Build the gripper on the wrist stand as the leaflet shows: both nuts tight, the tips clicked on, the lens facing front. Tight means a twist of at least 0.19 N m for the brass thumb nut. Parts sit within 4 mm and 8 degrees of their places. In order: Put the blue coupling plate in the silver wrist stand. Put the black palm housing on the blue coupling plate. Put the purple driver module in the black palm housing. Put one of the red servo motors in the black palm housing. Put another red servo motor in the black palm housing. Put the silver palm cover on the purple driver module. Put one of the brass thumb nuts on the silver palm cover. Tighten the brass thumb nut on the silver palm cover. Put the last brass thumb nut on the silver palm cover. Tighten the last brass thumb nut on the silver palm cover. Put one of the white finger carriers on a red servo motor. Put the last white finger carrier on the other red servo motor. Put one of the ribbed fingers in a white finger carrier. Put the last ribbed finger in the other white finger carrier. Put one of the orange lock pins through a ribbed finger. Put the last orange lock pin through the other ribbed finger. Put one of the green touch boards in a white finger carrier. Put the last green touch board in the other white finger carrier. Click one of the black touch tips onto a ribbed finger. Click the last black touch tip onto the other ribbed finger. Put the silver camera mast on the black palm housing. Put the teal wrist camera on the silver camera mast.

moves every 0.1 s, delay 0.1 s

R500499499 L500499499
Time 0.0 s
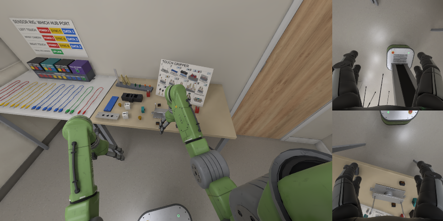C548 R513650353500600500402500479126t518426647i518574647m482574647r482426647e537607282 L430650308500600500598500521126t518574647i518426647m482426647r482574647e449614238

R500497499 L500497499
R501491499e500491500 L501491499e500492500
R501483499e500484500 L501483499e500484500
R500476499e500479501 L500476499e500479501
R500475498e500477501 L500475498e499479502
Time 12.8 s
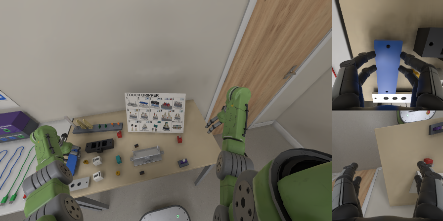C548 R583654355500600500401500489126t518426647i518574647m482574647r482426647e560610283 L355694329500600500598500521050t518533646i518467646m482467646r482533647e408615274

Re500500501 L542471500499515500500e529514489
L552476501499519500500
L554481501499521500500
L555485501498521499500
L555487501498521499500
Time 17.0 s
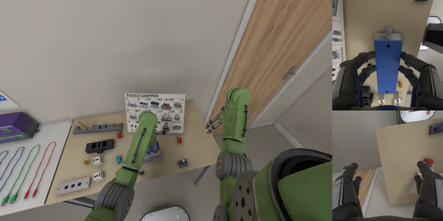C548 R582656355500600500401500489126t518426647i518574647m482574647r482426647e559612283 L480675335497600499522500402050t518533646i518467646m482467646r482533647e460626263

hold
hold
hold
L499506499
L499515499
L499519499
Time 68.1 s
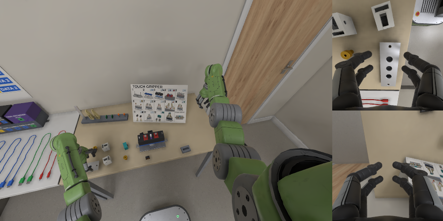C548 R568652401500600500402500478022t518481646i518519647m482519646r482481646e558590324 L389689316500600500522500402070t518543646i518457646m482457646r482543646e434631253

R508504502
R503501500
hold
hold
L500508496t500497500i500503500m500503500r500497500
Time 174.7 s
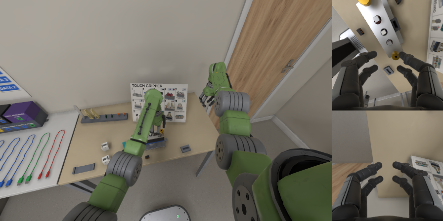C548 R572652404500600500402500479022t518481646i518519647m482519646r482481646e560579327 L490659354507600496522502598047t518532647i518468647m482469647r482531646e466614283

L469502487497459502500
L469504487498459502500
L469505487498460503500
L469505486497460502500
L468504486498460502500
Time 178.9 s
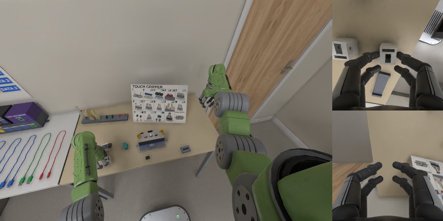C548 R572654404500600500402500479022t518481646i518519647m482519646r482481646e560580327 L407694321500600500548500412034t518526647i518475647m482477647r482524646e440622252

Lm500506500r500495500
Lm500506500
Lm500506500r500496500
Lm500506500r500495500
Lm500506500
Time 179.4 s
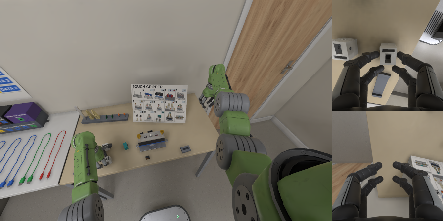C548 R572654404500600500402500479022t518481646i518519647m482519646r482481646e560580327 L407694321500600500548500412036t518527647i518474646m482486647r482518646e440622252

Lm500506500r500496500
Lm500506500r500495500
Lm500506499
Lr500495500
Lr500495500
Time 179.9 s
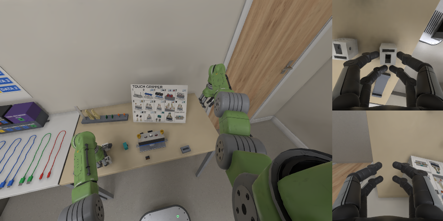C548 R572654404500600500402500479022t518481646i518519647m482519646r482481646e560580327 L407694321500600500548500412036t518527647i518474646m482494647r482511646e440622252

Lm500501500r500495500
Lr500495500
Lt500491498i500513497m500512494r500488494
Lt500498500i500502500m500502499r500496499
hold
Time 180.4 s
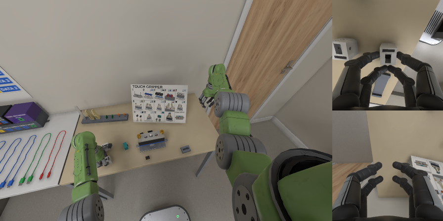C548 R572654404500600500402500479022t518481646i518519647m482519646r482481646e560580327 L407694321500600500548500412030t518524646i518478646m482495647r482507647e440622252

Lt500491497i500512496m500514493r500485493
Lt500482493i500525490m500526485r500474485
L500499499t500478491i500531486m500532479r500468479
L499494499
L499489499t500479492
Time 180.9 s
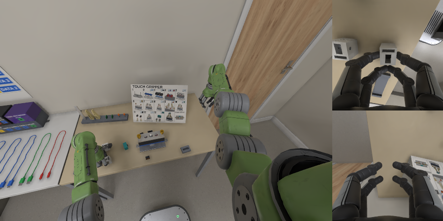C548 R572654404500600500402500479022t518481646i518519647m482519646r482481646e560580327 L407694321500600500548500412028t518523646i518479645m482496646r482506646e440622252

L500487498
L500488498
L500492499
hold
hold
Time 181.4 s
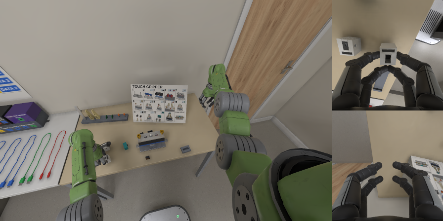C548 R572654404500600500402500479022t518481646i518519647m482519646r482481646e560580327 L407689321500600500548500412028t518522646i518479645m482496646r482505646e440621251

hold
L506491502500509500500
L513483506500519500500
L520480509500528500500
L526481511500535500500
L528481513500538500500
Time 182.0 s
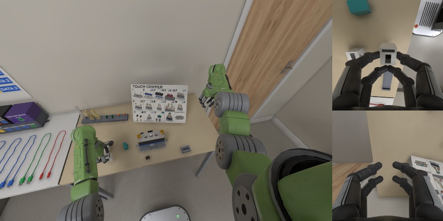C548 R572654404500600500402500479022t518481646i518519647m482519646r482481646e560580327 L412683324500600500524500403028t518522646i518479645m482496646r482505646e442619252

L528481513500538500500
L528482513500538499500
L527483513500539499500
L527483513500539500500
L527483512500538500500
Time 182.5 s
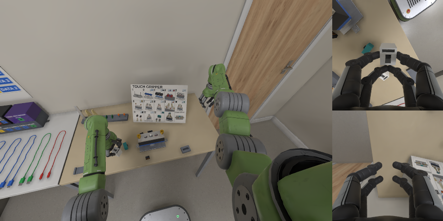C548 R572654404500600500402500479022t518481646i518519647m482519646r482481646e560580327 L427673331500600500453500412028t518522646i518479645m482496646r482505646e445617256

L527483513500538499500
L527484513500538499500
L528484512500538500500
L528483512500538500500
L527483513500538500500
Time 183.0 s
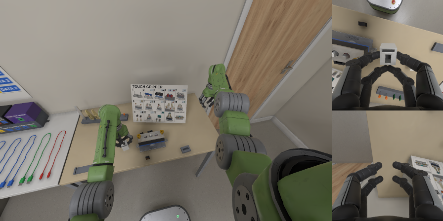C548 R572654404500600500402500479022t518481646i518519647m482519646r482481646e560580327 L442665339500600500406500465028t518522646i518479645m482496646r482505646e449614262

L527483513500539500500
L527483512500539500500
L527483512500538499500
L527484512500538499500
L527485513501538500500
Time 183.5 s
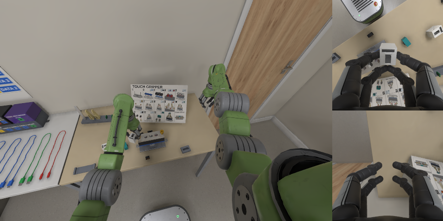C548 R572654404500600500402500479022t518481646i518519647m482519646r482481646e560580327 L458656346500600500407500537028t518522646i518479645m482496646r482505646e453611270

L527487512501538500500
L527490512500538500500
L527495512500538500500
L525503511501536500500
L516517507501524499500
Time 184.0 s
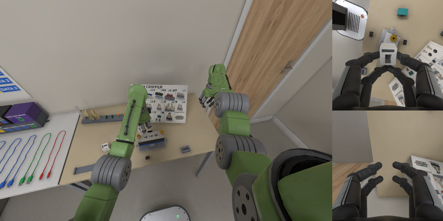C548 R572654404500600500402500479022t518481646i518519647m482519646r482481646e560580327 L473650354499600500455500589028t518522646i518479645m482496646r482505646e460608280

L507528503501511499500
L501530499501504500500
L499524498
L498513498
hold
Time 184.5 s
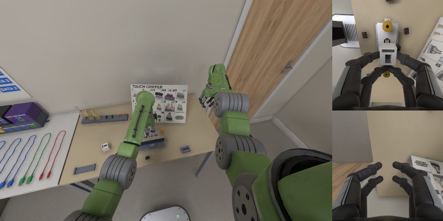C548 R572654404500600500402500479022t518481646i518519647m482519646r482481646e560580327 L478663356500600500478500598028t518522646i518479645m482496646r482505646e462614281

hold
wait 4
L499499498
hold
L499499498
Le501506505
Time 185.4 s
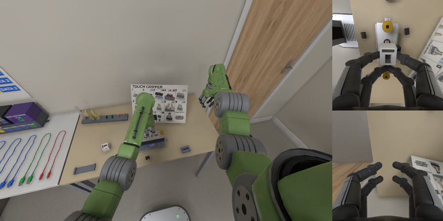C548 R572654404500600500402500479022t518481646i518519647m482519646r482481646e560580327 L478664356500600501478499597028t518522646i518479645m482496646r482505646e462615281

Le500506504
hold
hold
L494500496e497495499
L488502494e495497496
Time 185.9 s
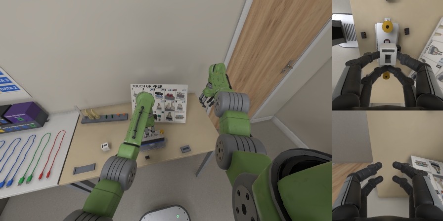C548 R572653404500600500402500479022t518481646i518519647m482519646r482481646e560580327 L478663356500600501478499597028t518522646i518479645m482496646r482505646e462616281

L486502494e494501496
L488502494e495504498
L493501497e497502500
L497503498e499501501
L499503499e500501502
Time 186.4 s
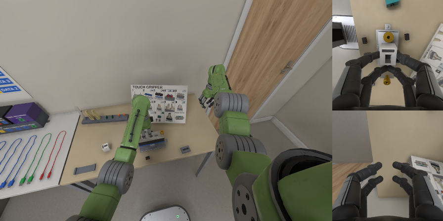C548 R572655404500600500402500479022t518481646i518519647m482519646r482481646e560581327 L472666354500600501478499597028t518522646i518479645m482496646r482505646e460618279

L499502499e500501502
L499501498e500501502
Le500500502
hold
hold
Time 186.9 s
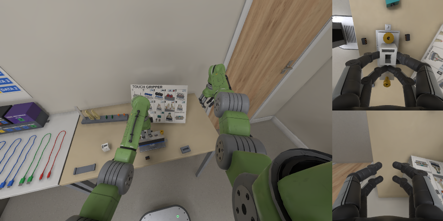C548 R572654404500600500402500479022t518481646i518519647m482519646r482481646e560581327 L472667354500600501478499597028t518522646i518479645m482496646r482505646e459619278

hold
L500505499
L500510499
L499507498
hold
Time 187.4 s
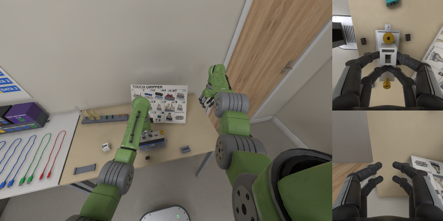C548 R572654404500600500402500479022t518481646i518519647m482519646r482481646e560581327 L472669354500600501478499597028t518522646i518479645m482496646r482505646e459619278

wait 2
Lt500489497i500516495m500517492r500483492
Lt500499500i500501500m500501500r500499500
Lt500501500i500499500m500499500r500501500
Lt500501500i500499500m500499500r500501500
Lt500502499i500499499m500499499r500501499
Li500498499m500498499r500502499
Lt500509500i500491500m500488499r500512499
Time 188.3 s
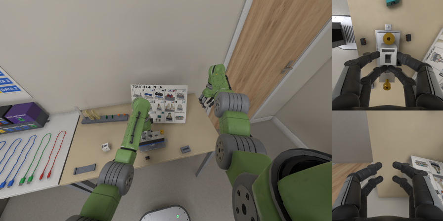C548 R572654404500600500402500479022t518481646i518519647m482519646r482481646e560581327 L472670354500600501478499597033t518525646i518476646m482493647r482508647e459620278

Lt500510501i500489501m500480500r500519500
Lt500506501i500493501m500480501r500519500
Lt500501500i500498500
Lt500497500i500502500
Lt500496500i500503500
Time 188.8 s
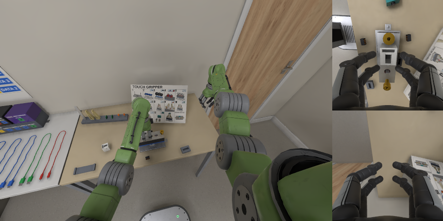C548 R572654404500600500402500479022t518481646i518519647m482519646r482481646e560581327 L472670354500600501478499597051t518534646i518467646m482473647r482528646e459620278

hold
hold
hold
L499489499
L496479498t500502500i500498500m500497499r500502500
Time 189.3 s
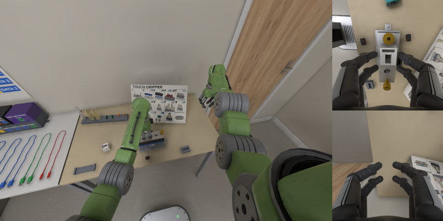C548 R572654404500600500402500479022t518481646i518519647m482519646r482481646e560581327 L472670354500600501478499597044t518530646i518470646m482471647r482530646e459620278

L481479497500499500500
L464486495499497500500m500498500
L453498494499496500500
L450508494500496500500
L449514494500496500500
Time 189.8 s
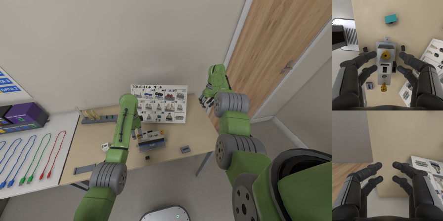C548 R572654404500600500402500479022t518481646i518519647m482519646r482481646e560581327 L456663353500600501474499596048t518532646i518468646m482468647r482532646e454617277

L450516494500496500500
L452516494500496500500
L452516493500497501500
L451517493500497501500
L452517494500496500500
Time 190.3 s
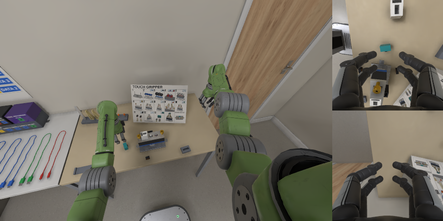C548 R572654404500600500402500479022t518481646i518519647m482519646r482481646e560581327 L430672350500600500467500594048t518532646i518468646m482468647r482532646e444622275

L455516494501496500500
L459515495501497501500
L467513496501498501500
L476510496500498501500
L484510497
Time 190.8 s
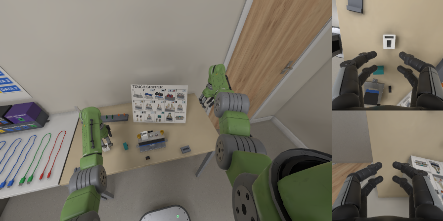C548 R572654404500600500402500479022t518481646i518519647m482519646r482481646e561581327 L408681348501600500462500592048t518532646i518468646m482468647r482532646e435624275

L489511498501499500500
L494507498
hold
L500499498500500501500
L501499499
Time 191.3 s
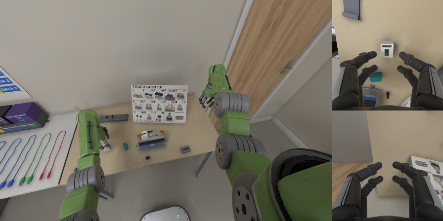C548 R572654404500600500402500479022t518481646i518519647m482519646r482481646e560581327 L404685348500600500460500592048t518532646i518468646m482468647r482532646e433625275

hold
hold
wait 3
L501499499
hold
hold
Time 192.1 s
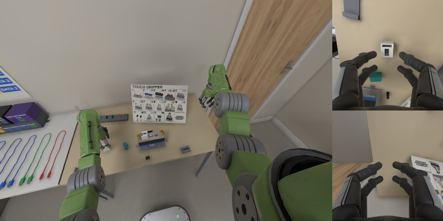C548 R572654404500600500402500479022t518481646i518519647m482519646r482481646e560581327 L405685348500600500460500592048t518532646i518468646m482468647r482532646e433625275

hold
L500509498m500501500r500499500
L501518497t500494499i500509499m500510498r500491498
L501520497t500498500i500501500m500502500r500498500
L500517498t500497500i500504500m500505500r500496500
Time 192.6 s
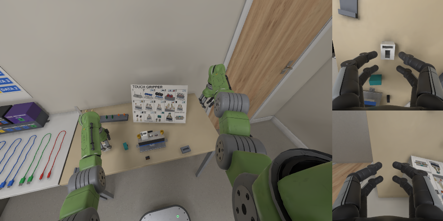C548 R572654404500600500402500479022t518481646i518519647m482519646r482481646e560581327 L405690347500600500460500592041t518529646i518472646m482473646r482527645e433626275

L500512499t500490498i500514497m500514497r500486497
L500506499t500496501i500504501m500504501r500497501
Lt500497501i500502501m500503501r500498501
Lt500503501i500497501m500502501r500499502
hold
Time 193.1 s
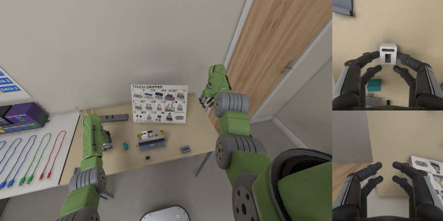C548 R572654404500600500402500479022t518481646i518519647m482519646r482481646e560581327 L405694347500600500460500592032t518525647i518476646m482479647r482522646e433627275

Lm500505500r500496500
Lm500504500r500495500
Lm500504500r500495500
Lm500504500r500495500
Lm500504500r500495500
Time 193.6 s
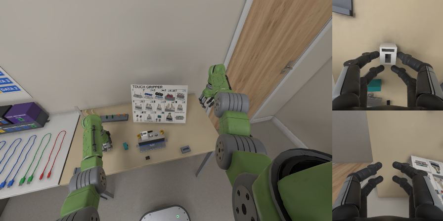C548 R572654404500600500402500479022t518481646i518519647m482519646r482481646e560581327 L405695347500600500460500592037t518527647i518474646m482486646r482515647e433627275

Lm500504500r500495500
Lm500504500r500495500
Lm500504500r500495500
Lm500505500r500495500
Lm500505500r500495500
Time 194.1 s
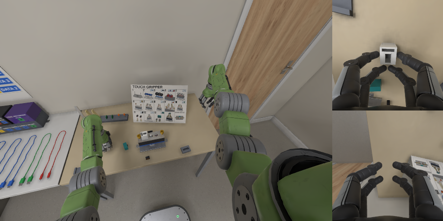C548 R572654404500600500402500479022t518481646i518519647m482519646r482481646e560581327 L405694347500600500460500592037t518527647i518474646m482491646r482508647e433627275

Lt500494498i500508498m500507497r500493496
Lt500484495i500521493m500518490r500481489
Lt500496501i500503501m500503500r500498500
Lt500495499i500507498m500509496r500491496
Lt500487496i500520493m500521489r500479489
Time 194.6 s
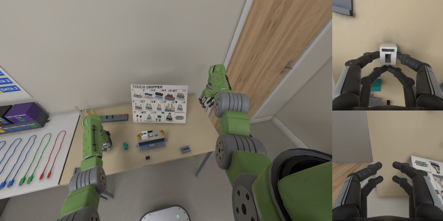C548 R572654404500600500402500479022t518481646i518519647m482519646r482481646e560581327 L405694347500600500460500592030t518524647i518477646m482494647r482506647e433627275

Lt500479490i500532485m500531479r500468479
Lt500479491
L500494499t500478491i500532486m500532480r500468480
L500488498
L500486498m500531480
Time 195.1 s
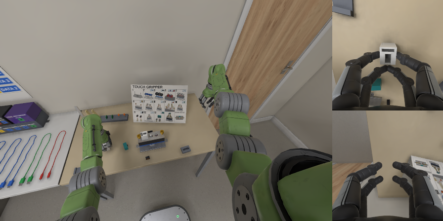C548 R572654404500600500402500479022t518481646i518519647m482519646r482481646e560581327 L405693347500600500460500592027t518522646i518479646m482495646r482505646e433627275

L499488499
L500493499
hold
L500499499
hold
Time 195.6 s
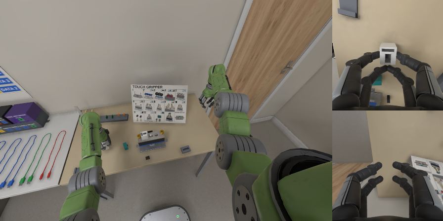C548 R572654404500600500402500479022t518481646i518519647m482519646r482481646e560581327 L405689347500600500460500592027t518522646i518479646m482495646r482505646e433626275

L500497499
L503487499500496500500
L508476499500490500500
L519470501500478500500e507493501
L529469502500466499500e510493504
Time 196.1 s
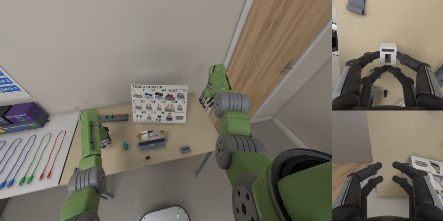C548 R572654404500600500402500479022t518481646i518519647m482519646r482481646e561581327 L408682347500600500450499587027t518522646i518479646m482495646r482505646e434625274

L534471503500460499500
L535476504500458499500
L535479504499458499500
L534481503499458499500
L534482503499458499500
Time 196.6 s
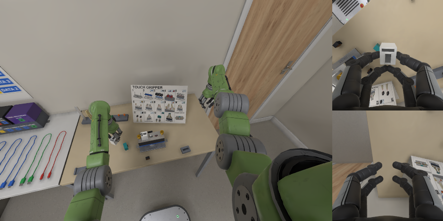C548 R572655404500600500402500479022t518481646i518519647m482519646r482481646e560581327 L426670350500600501404499530027t518522646i518479646m482495646r482505646e441621274

L534482503500458499500
L534483503500458499500
L535483503500459499500
L534483503500459499500
L534482503500458499500
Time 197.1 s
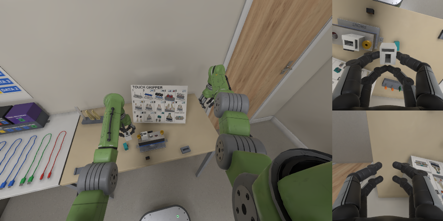C548 R572655404500600500402500479022t518481646i518519647m482519646r482481646e560581327 L445660352500600501411500454027t518522646i518479646m482495646r482505646e448612275

L534483503500458499500
L534484503500458499500
L533486503500459499500
L533487503500459499500
L533493503500458499500e513488508
